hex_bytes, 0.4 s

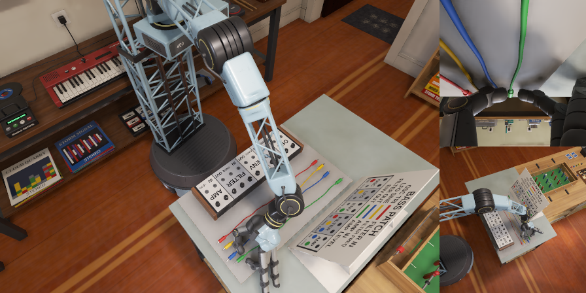R 25 971 221, -48 77 -41, 61 -4 -79, 18, tips 0 -22 158, 30 124 158, 0 19 160, -30 123 159. Base. Camera 1787, -5 82 57, 100 6 0

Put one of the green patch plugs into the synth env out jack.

7FB7FC805800800800E678008207FD8007FA80D8007DA7F9800800800800800800
